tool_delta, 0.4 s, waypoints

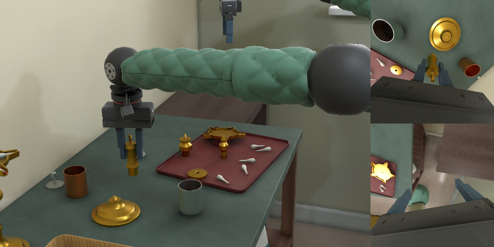R 129 378 1718, 0 100 0, -3 0 100, 110. L -144 511 1095, 0 100 0, -99 0 12, 28. Camera 1457, -1 37 93, 100 4 0

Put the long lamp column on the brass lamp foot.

R499500500500500500500 L553525504499500421473
